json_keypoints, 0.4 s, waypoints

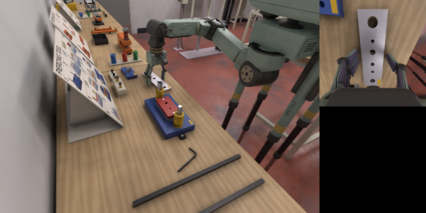R 556 -301 21, 0 -1 -100, -99 -14 0, 76. Base. Camera 870 406 477, -33 -69 -64, -91 41 3
{"arm": {"points": [556.4, -299.6, 141.4, 604.1, -294.0, 21.4, 508.7, -307.1, 21.5]}, "base": [0.0, 0.0, 0.000]}

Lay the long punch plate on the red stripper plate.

{"arm": {"points": [557.0, -300.1, 141.3, 584.7, -296.7, 21.3, 528.9, -303.9, 21.4]}, "base": [0.4, 0.4, 0.000]}
